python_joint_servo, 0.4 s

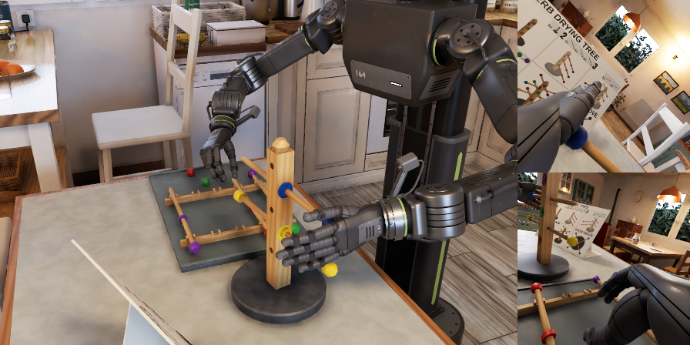R joints 41 44 -56 105 55 -34 35, 539 -63 101, 5 54 -84, 90 34 28, 41, tips 12 13 104, 20 66 105, 5 66 105, -9 34 56, -18 33 50. L joints 40 56 -36 73 136 -28 18, 659 333 229, 37 -93 -6, -92 -37 12, 24, tips 46 -87 62, 23 -120 81, 3 -127 88, -15 -119 85, -33 -103 72. Torso joints 699. Base. Camera 1090 822 611, -53 -73 -44, -81 59 0
right.servo_j([0.716, 0.776, -0.980, 1.837, 0.960, -0.593, 0.618])
right.gripper.move(0.041)
right.move_thumb(0.012, 0.013, 0.104)
right.move_index(0.020, 0.066, 0.105)
right.move_middle(0.005, 0.066, 0.105)
right.move_ring(-0.009, 0.034, 0.056)
right.move_little(-0.018, 0.033, 0.050)
left.servo_j([0.700, 0.975, -0.631, 1.272, 2.381, -0.492, 0.321])
left.gripper.move(0.024)
left.move_thumb(0.046, -0.087, 0.062)
left.move_index(0.023, -0.120, 0.081)
left.move_middle(0.003, -0.127, 0.088)
left.move_ring(-0.015, -0.119, 0.085)
left.move_little(-0.033, -0.103, 0.072)
torso.move(0.699)
base.move(0.000, 0.000, 0.000)

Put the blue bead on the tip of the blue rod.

right.servo_j([0.752, 0.915, -1.048, 1.972, 0.877, -0.741, 0.492])
left.move_index(0.023, -0.121, 0.081)
left.move_middle(0.003, -0.130, 0.085)
left.move_ring(-0.015, -0.121, 0.082)
